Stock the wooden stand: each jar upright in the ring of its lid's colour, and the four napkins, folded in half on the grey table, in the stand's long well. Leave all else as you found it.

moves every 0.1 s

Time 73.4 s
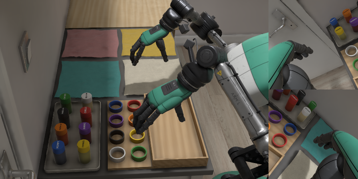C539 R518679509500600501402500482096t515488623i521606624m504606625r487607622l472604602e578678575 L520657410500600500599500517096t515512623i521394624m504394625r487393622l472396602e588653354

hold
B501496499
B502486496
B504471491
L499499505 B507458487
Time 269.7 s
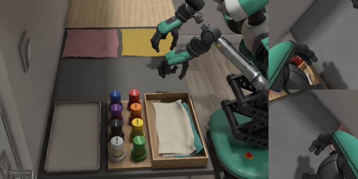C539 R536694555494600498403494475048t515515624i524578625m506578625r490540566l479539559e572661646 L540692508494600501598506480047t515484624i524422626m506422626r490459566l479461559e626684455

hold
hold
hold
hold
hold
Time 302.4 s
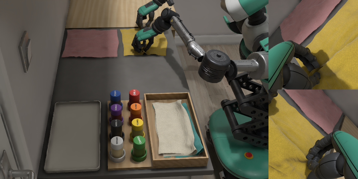C539 R518713632495600498403495475000t516544622i523555625m506553624r490543556l478542551e601683700 L515715587496600501598505481008t516461621i523439624m506437624r490459558l479460552e575680503

Lt499506502i500497501r500500502l500500502
L501502500500510502500t500501501i500500501m500501500r500500503l500500503
L502502500500529504500t501492497i500505499m500506498r500500502e506508480
L503502499500535505500t502482493i499511497m499511496r500499499l501500500
L502502498500521503500t502482492i499511496m499510496r500499497l500499498
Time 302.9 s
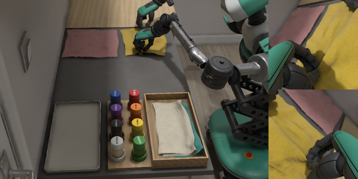C539 R518714632495600498403495475000t516544622i523555625m506553624r490543556l478542551e601684700 L515715587491599504585510448000t517455620i523440624m506442622r490458560l479459554e577683497

L503502500t501486494i499511496m500507497
Lm500507497r499499497l500499498
L503501500t501486494i498511497l500500498
Li498511497m500508497
L501502500t501485493i498512496l500500499
Li498513496m500509497
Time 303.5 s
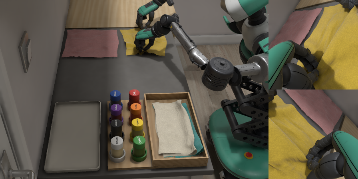C539 R518713632495600498403495475000t516544622i523555625m506553624r490543556l478542551e601684700 L516715587490599504584510447000t517455620i524440625m507443623r489457556l478458551e578683496

Lt501484493
hold
Lt501483492i498513495m499509496
R500499500500501500500 L501501499i498514495m499510496
R499498500500504500500 L501499499
R498496500500507501500 L501496499
R498495500500510502500 L501492499t501482492m499510495
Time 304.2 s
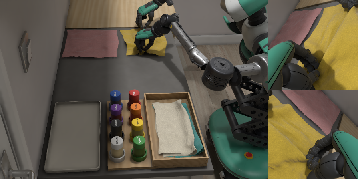C539 R517713632495600499402495480000t516544622i523555625m506553624r490543556l478542551e601683699 L516714587491600503584510447000t517456621i524441625m507444624r489457556l478458551e578683496

R498494500499511502500 L501489499m499510495
R498493500499512501500 L501488500t501481491
R497494500499512501500 L501488500i498514495m499511495
R497495500500512501500 L501489499
R498495500500511501500 L501491499
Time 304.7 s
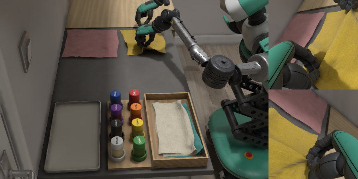C539 R515710632492600499400492502000t516545622i523555625m506553624r490543556l478542551e598682697 L516709587491600503584510447000t517456622i524442625m507444624r489457556l478458551e578681496

R498495500500509501500m499490495 L500492499t501480491
R499497500500506501500t502521490 L500494500i496514495
R500499500500503501500 Lm498511494
R500500500i498487495 Li497515494m498512494
hold
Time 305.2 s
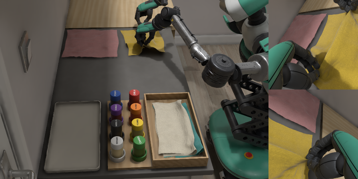C539 R515709632490600499401491511000t516545622i523555625m506553624r490543556l478542551e596681696 L516707586491600503584509447000t516456622i523441626m505444624r489457556l478458551e578680496

hold
Rm500489494 Lt501479490
R501499500
R502499500
Rt502522489
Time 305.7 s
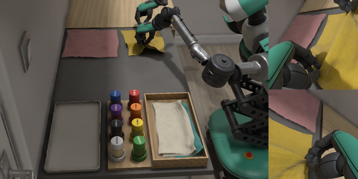C539 R515709632490600499401491511000t517545622i524554625m508553624r490543556l478542551e596681696 L516707586491600503584510447000t518456622i525442626m505445624r489457556l478458551e578680496

Ri496487494
hold
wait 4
R500497500501499499500 L500497499501499499500
R499494500502497499500 L499494499501497498500
R497492500501495499500 L498492499501495498500
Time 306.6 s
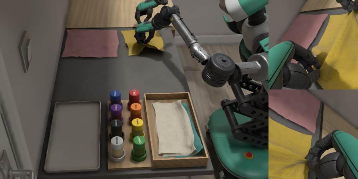C539 R515707632491600501401491508000t517545622i523555625m508553624r490543556l478542551e596680696 L516705586493600504586509449000t518456622i525442626m505445624r489457556l478458551e578680497

R496492500500495499500 L498492500500495499500
R496492500500494499500 L497492500499495500500e500490505
R496491499500494500500 L496491500499494499500
R495489500500494500500 L496489499500493499500
R495489500500494499500 L496489499500493499500
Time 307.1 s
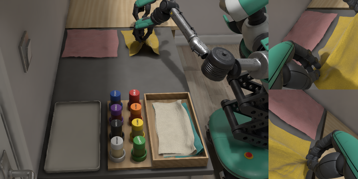C539 R512702632493600500400493498000t517545622i523555625m508553624r490543556l478542551e595679695 L514700586494600503591507459000t518456622i525442626m505445624r489457556l478458551e578676500

R494489500500493499500 L495489499499494500500
R494488500500493499500 L494489500499494500500
R493488500500494499500 L494488500500494499500
R492488500500495500500e496494496 L494487499500495499500
R492488500500495500500e497493496 L493487498500495500500
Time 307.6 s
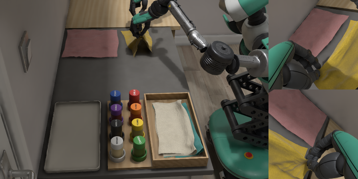C539 R509697632495600499401495487000t516545622i523555625m508553624r490543556l478542551e593677693 L511695585495600502595505468000t518456622i525442626m505445624r489457556l478458551e577672504

R492487499500495500500 L493488499500495500500
R492487500500496500500 L492487499500496500500
R492489500500496500500 L492489499499496500500
R492489500500496500500 L492489499500496500500
R491489500500497500500 L492489499500497500500
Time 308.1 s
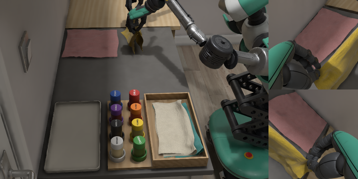C539 R504690632495600499402495479000t516545622i523555625m508553624r490543556l478542551e590675690 L506688585496600502597505476000t518456622i525442626m505445624r489457556l478458551e576669509

R492489500500498500500 L493489499500497500500
R492490500500498500500 L493490499
R492492500500498500500 L493492500500498501500
R493493500500498500500 L493493500
R494493500 L494493499500499500500
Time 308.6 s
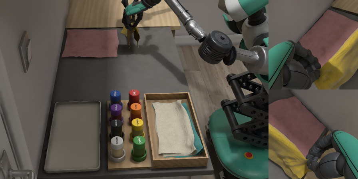C539 R499686632496600499403496475000t516545622i523555625m508553624r490543556l478542551e587673686 L502684585495600501598505479000t518456622i525442626m505445624r489457556l478458551e576667514

R495493499500499501500 L496494499500499500500
L498496499
hold
hold
hold
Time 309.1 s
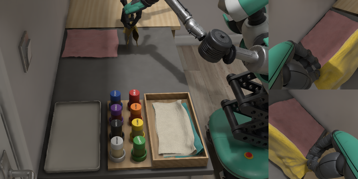C539 R498685632495600499403495475000t516545622i523555625m508553624r490543556l478542551e586672685 L501683585495600501598505480000t518456622i525442626m505445624r489457556l478458551e576666515

hold
hold
hold
hold
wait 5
R499502500 L500503500
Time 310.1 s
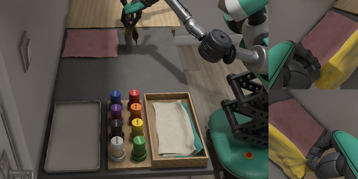C539 R498685632495600499403495475000t516545622i523555625m508553624r490543556l478542551e586672685 L501683585495600501598505480000t518456622i525442626m505445624r489457556l478458551e576666515

R499505500 L499506500
R499507500 L498508500
R499507500 L498508500
R499507500 L499508499e499500499
R499507500 L500508499
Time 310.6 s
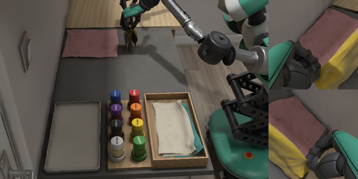C539 R497689631495600499403495475000t516545622i523555625m508553624r490543556l478542551e586674686 L500687584495600501598505480000t518456622i525442626m505445624r489457556l478458551e576668514

R500507500 L500508500
R500508500 L500509500
R500508501 L501508500
R501507500 L502507500
R504506500 L504507500500500501500
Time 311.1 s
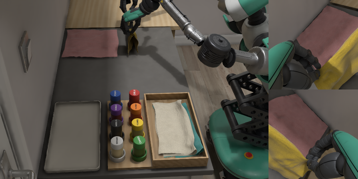C539 R498693631495600499403495475000t516545622i523555625m508553624r490543556l478542551e586675687 L501692585495600501598505480000t518456622i525442626m505445624r489457556l478458551e575669513

R507505500499500501500 L507507500
R510505501 L510506500500500501500
R512505501500500501500 L512505500500500501500
R513505501500499501500 L513505501
R514505500500499501500 L514505500501500501500
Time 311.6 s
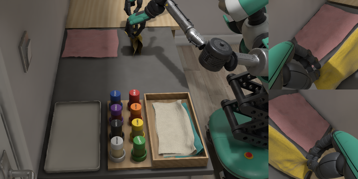C539 R502696632493600498404493475000t516545622i523555625m508553624r490543556l478542551e590678691 L506695585493600501598507480000t518456622i525442626m505445624r489457556l478458551e576671508

R515505501500500501500 L514504501
R515504501499500501500 L515503501500500501500e504498490
R516503501499500502500 L516503501500500501500
R517504501 L517503501500500502500
R516505501500500501500 L517504501
